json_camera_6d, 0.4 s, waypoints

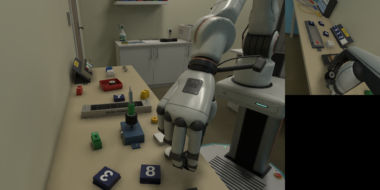R 114 142 449, 0 92 39, -55 33 -77, 28, tips 21 41 176, 34 89 178, 9 91 177, -14 57 89, -30 57 80. Camera 366, -1 -92 -40
{"arm": {"position": [0.114, 0.142, 0.449], "rotation": [0.838, 0.211, -0.503, -0.545, 0.330, -0.771], "gripper": 0.028, "thumb": [0.021, 0.041, 0.176], "index": [0.034, 0.089, 0.178], "middle": [0.009, 0.091, 0.177], "ring": [-0.014, 0.057, 0.089], "little": [-0.030, 0.057, 0.080]}}

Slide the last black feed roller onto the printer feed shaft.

{"arm": {"position": [0.103, 0.058, 0.424], "rotation": [0.841, 0.229, -0.490, -0.535, 0.217, -0.817], "gripper": 0.013, "thumb": [0.023, 0.054, 0.173], "index": [0.032, 0.080, 0.176], "middle": [0.009, 0.084, 0.175], "ring": [-0.015, 0.058, 0.082], "little": [-0.030, 0.058, 0.074]}}
